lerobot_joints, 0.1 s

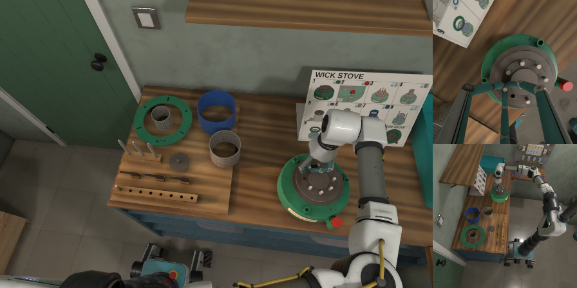R joints 71 77 -74 74 -94 86 -11, 493 -565 997, 0 0 -100, -99 -14 0, 6, tips 0 -9 199, 8 5 199, -8 5 199. Torso joints 463. Base. Camera 109 -331 1893, 44 10 -89, 14 -99 -4
{"j1.pos": 70.5, "j2.pos": 76.9, "j3.pos": -73.9, "j4.pos": 73.9, "j5.pos": -93.8, "j6.pos": 85.6, "j7.pos": -11.5, "grip.pos": 3, "thumb_x.pos": 0.0, "thumb_y.pos": -9.0, "thumb_z.pos": 199.4, "index_x.pos": 8.3, "index_y.pos": 4.8, "index_z.pos": 199.3, "middle_x.pos": -8.2, "middle_y.pos": 4.5, "middle_z.pos": 199.1, "t1.pos": 462.5, "forward.pos": 0.0, "left.pos": 0.0, "turn_left.pos": 0.0}

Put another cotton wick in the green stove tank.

{"j1.pos": 70.5, "j2.pos": 76.9, "j3.pos": -73.9, "j4.pos": 73.9, "j5.pos": -93.8, "j6.pos": 85.6, "j7.pos": -11.5, "grip.pos": 3, "thumb_x.pos": 0.0, "thumb_y.pos": -10.0, "thumb_z.pos": 199.4, "index_x.pos": 8.3, "index_y.pos": 4.8, "index_z.pos": 200.3, "middle_x.pos": -8.2, "middle_y.pos": 4.5, "middle_z.pos": 200.1, "t1.pos": 462.5, "forward.pos": 0.0, "left.pos": -0.1, "turn_left.pos": 0.0}
